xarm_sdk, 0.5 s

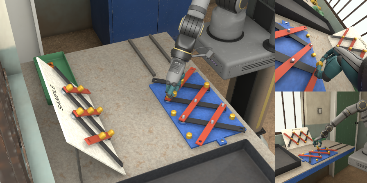R 446 286 49, 0 0 -100, 82 57 0, 5, tips 14 25 90, 15 50 91, 6 37 53. Base. Camera 907 1035 830, -31 -68 -66, -92 40 2
arm.set_servo_cartesian([446.4, 286.2, 48.6, 179.9, 0.3, 124.8])
arm.set_gripper_position(58)
arm.move_thumb(14.4, 25.5, 90.3)
arm.move_index(15.1, 49.7, 91.5)
arm.move_middle(5.5, 37.3, 53.3)
base.move(0.0, 0.0, 0.0)

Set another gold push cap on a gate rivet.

arm.set_servo_cartesian([384.5, 317.7, 39.9, 180.1, 0.1, 124.8])
arm.set_gripper_position(0)
arm.move_thumb(16.1, 36.5, 85.1)
arm.move_index(17.4, 40.1, 86.8)
arm.move_middle(5.5, 37.5, 52.8)
